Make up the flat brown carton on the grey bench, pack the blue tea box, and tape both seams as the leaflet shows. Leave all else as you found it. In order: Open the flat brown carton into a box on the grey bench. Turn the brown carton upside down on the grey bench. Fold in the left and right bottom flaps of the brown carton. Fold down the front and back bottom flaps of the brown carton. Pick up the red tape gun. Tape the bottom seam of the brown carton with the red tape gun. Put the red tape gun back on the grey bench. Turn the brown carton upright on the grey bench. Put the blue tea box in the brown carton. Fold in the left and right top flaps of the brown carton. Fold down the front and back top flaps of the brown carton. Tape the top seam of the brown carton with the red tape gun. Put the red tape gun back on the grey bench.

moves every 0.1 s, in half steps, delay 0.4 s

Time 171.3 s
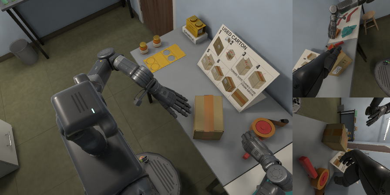C559 R588737320546568557422500563050t515514625i521579626m504580626r487580622l472582610e535715224 L492716358497600501408497539030t556396575i527356597m504347602r482355597l460377585e423694422

hold
hold
hold
hold
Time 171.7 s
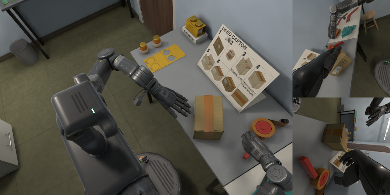C559 R588737320546568557422500563050t515514625i521579626m504580626r487580622l472582610e535715225 L492716358497600501408497539030t556396575i527356597m504347602r482355597l460377585e423694422

done
